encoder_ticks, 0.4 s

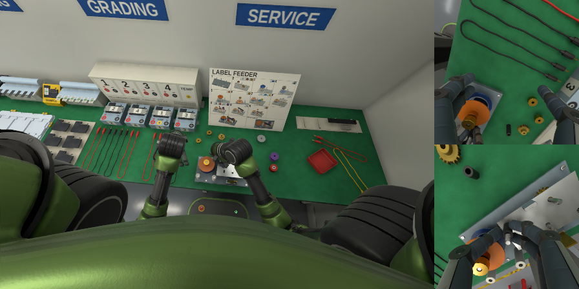R joints -38 -12 128 14 -78 160, 339 17 63, 1 0 -100, -50 -86 0, 10, tips 0 -15 145, 12 12 146, -12 11 146. L joints -13 -21 141 -20 -85 -152, 356 195 93, 0 0 -100, 94 33 0, 101, tips 0 60 146, 12 -58 147, -12 -59 147. Torso joints 602. Base. Camera 90 7 785, 42 4 -91, 10 -100 0
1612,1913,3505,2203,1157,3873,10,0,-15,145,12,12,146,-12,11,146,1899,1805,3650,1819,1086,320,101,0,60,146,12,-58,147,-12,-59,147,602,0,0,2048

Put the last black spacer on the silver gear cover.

1687,1939,3585,2245,1038,3839,16,0,-16,145,12,16,146,-12,16,146,1803,1985,3530,1828,1034,287,67,0,41,146,12,-39,147,-12,-41,147,602,0,0,2048
